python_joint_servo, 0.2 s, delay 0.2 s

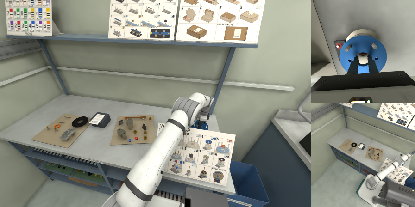R joints 115 60 58 0 63 65, -239 -643 109, 0 1 -100, 0 -100 -1, 25. Torso joints 592. Base. Head -77 36. Camera -58 64 780, 18 -79 -59, -98 -22 0
arm.servo_j([2.006, 1.044, 1.010, 0.001, 1.094, 1.139])
arm.gripper.move(0.025)
torso.move(0.592)
base.move(0.000, 0.000, 0.000)
head.move(-1.350, 0.625)

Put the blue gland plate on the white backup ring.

arm.servo_j([2.007, 1.089, 1.018, 0.001, 1.041, 1.138])
arm.gripper.move(0.034)
